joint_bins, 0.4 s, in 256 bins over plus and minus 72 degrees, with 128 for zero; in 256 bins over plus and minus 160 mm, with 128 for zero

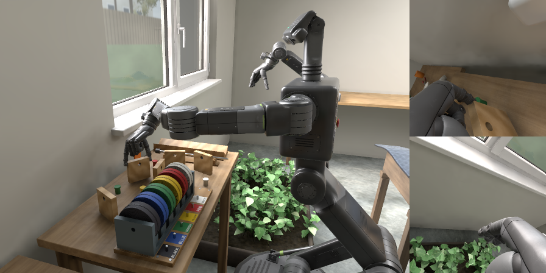R joints 116 97 -73 123 -99 100 -136, 331 -470 304, -1 0 -100, 91 -42 -1, 96, tips 15 -12 123, 21 106 124, 4 106 125, -13 107 122, -28 104 102. L joints 89 25 -90 68 50 -109 98, 592 272 91, -19 17 -97, -44 -90 -7, 59, tips 15 3 125, 15 -98 126, 6 -44 63, -10 -42 57, -22 -42 51. Torso joints 253. Base. Camera -74 1033 534, 42 -85 -33, -90 -45 1

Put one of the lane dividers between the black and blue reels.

128 128 128 128 128 128 128 255 128 128 128 128 128 128 128 128 128 128 128 128 128 128 128 135 148 127 155 128 133 115 118 128 128 128 128 128 128 128 128 128 128 128 128 128 128 128 128 128 128 128
